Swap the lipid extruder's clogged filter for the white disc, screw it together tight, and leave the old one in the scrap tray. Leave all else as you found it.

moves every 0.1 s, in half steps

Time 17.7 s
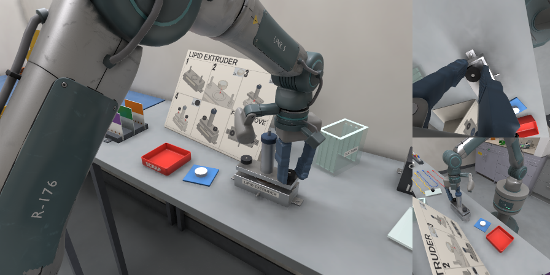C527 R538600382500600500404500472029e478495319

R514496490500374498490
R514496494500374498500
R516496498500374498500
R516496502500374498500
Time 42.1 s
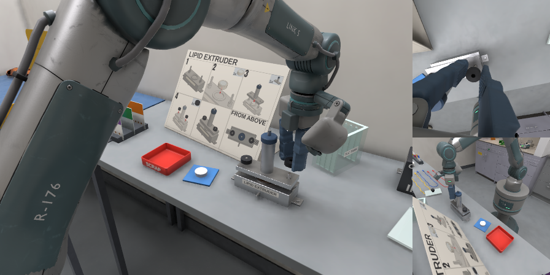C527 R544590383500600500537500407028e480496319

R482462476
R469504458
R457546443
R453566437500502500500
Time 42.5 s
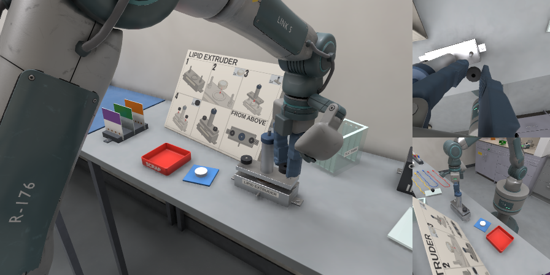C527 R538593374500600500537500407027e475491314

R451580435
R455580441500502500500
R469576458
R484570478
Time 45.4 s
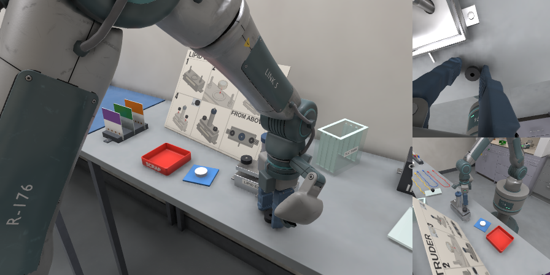C527 R530614363500600500536500407040e476490312

R480446506500520500500
R454438521500542500500
R421442541500568500500
R401450554500586500500
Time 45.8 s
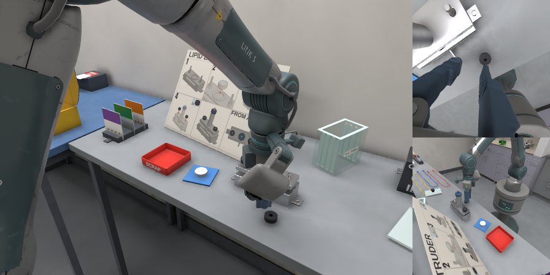C527 R520603368501600500502500400040e468486309

R397456562500596500500
R403460562500596502500
R423464563502594502500
R447468567502588502500
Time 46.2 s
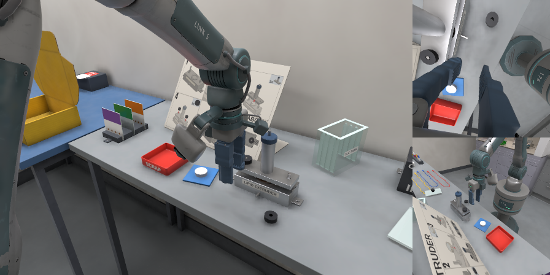C527 R503596381501600500441501419040e459483311

R479474572502584502500
R505482574502578502500
R533488575502572502500
R551490573502564500500
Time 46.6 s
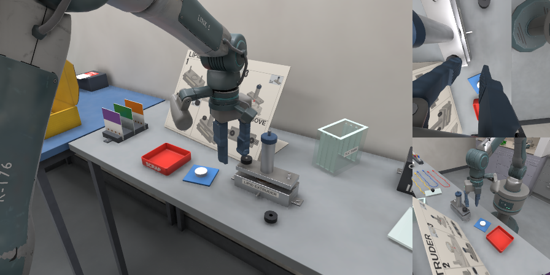C527 R505592396500600500408500460040e461488319

R555494559502548500500
R543496541502532500500
R524496520
hold
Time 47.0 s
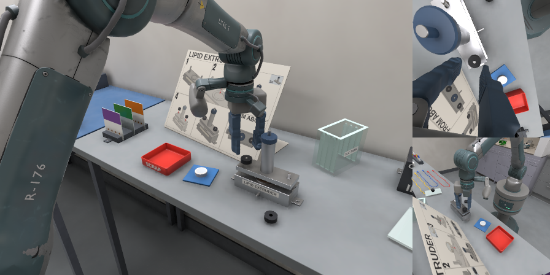C527 R513592404500600500402500479040e467494327

hold
R498498498
hold
R498498498500502500500
R498502498500504500500
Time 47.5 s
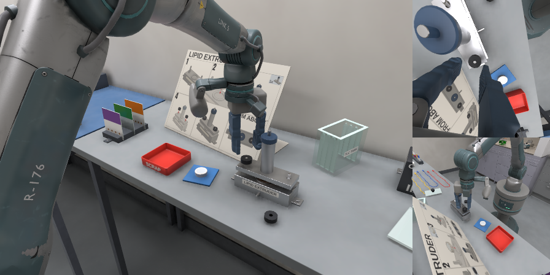C527 R512592404500600500402500479040e467494327

R500518502500514500500
R502534504500528500500
R504538506500542500500
R506530506500546500500
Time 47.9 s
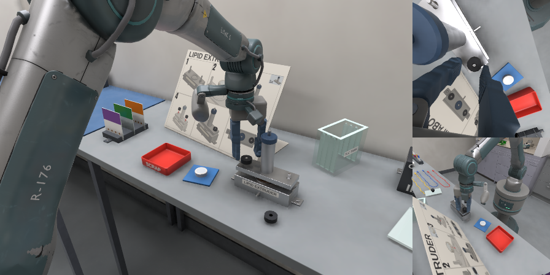C527 R513597405500600500400500492040e468496329

R504516504500532498500
R502504500500514500477
R498496498
hold
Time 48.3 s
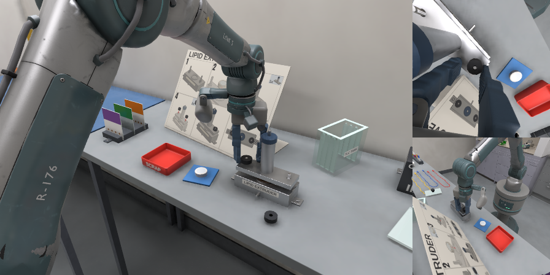C527 R514600405500600500401500511040e469498330

hold
hold
hold
hold
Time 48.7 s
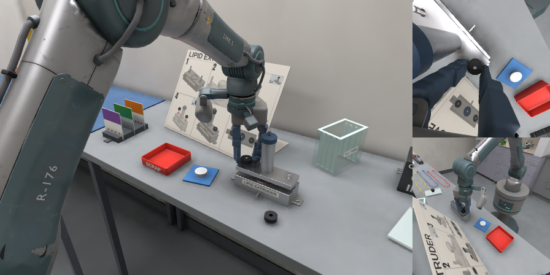C527 R514600405500600500401500511028e469498330

hold
R496496498500496498500
R494496496500476498500
R494496492500448498500
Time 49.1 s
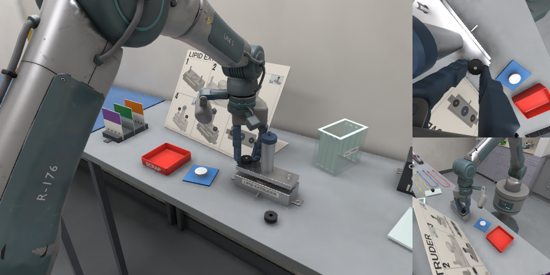C527 R514600405500600500400500501028e469497330

R494496486500412498500
R494496482500388498500
R498496482500378498500
R502496482500376498500
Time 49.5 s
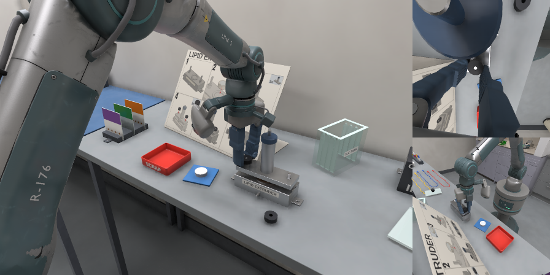C527 R513600402500600500427500432028e468496328

R506496482500374498500
R510496486500374498500
R514496488500374498500
R516496492500378498500
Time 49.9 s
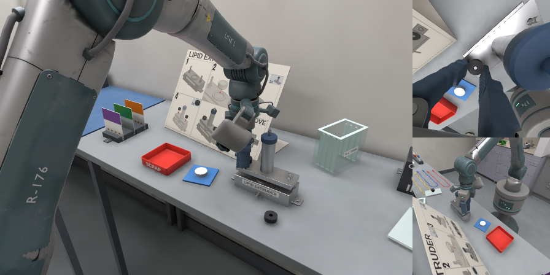C527 R515600399500600500505500400027e469495327

R516496496500398498500
R512498500500428498510
R504498502500482498508
R498498502500536498500
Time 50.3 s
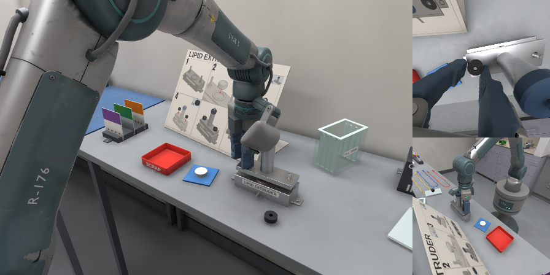C527 R517600398500600500543500410030e470495326

R488498502502584500500
R482496504502612500500
R478496508500626500500
R482496512500626500500
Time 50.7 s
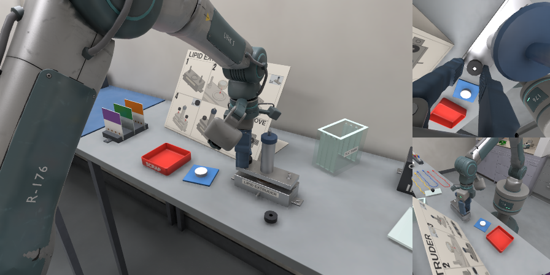C527 R514600400500600500466500406036e468495326

R486498514500626500500
R490498516502626500500
R496498518502626500500
R502496518502622500500
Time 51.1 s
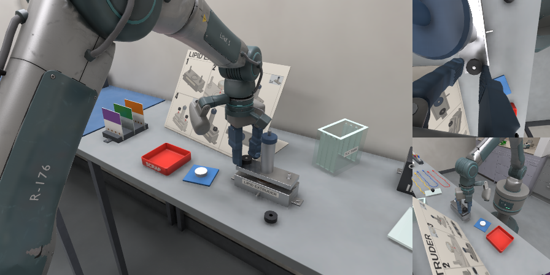C527 R513600403501600500406500465036e468496328

R504496516500602500500
R504498510500574500481
R502498502502518500500
R498496492502464500500
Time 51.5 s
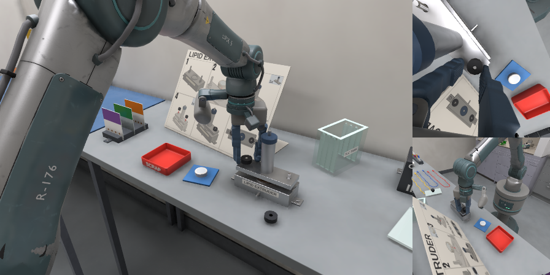C527 R514600405500600500400500500030e469497330

R496496486500416500500
R494496482498390500500
R498496480500376498500
R502496480500374498500
